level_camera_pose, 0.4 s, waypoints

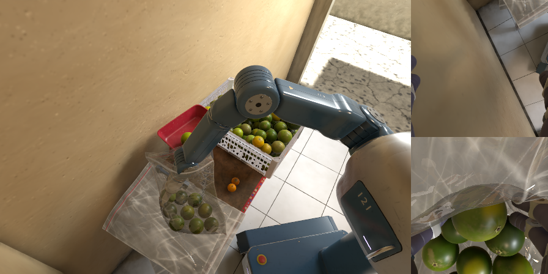R -101 893 418, -30 95 -4, 37 16 91, 66, tips 0 -42 145, 12 42 147, -12 41 147. L 47 427 -70, -37 91 17, 87 28 42, 126, tips 0 75 145, 12 -74 147, -12 -74 147. Camera 960, 3 79 62, 100 -4 0
R475723354470595496537516591066t500500500i500500500m500500500 L512607233463591517587528542126t500500500i500500500m500500500

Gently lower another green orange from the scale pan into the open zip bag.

R477717355471596496538516591068t500499500i500501499 L512607233462591517587528542126
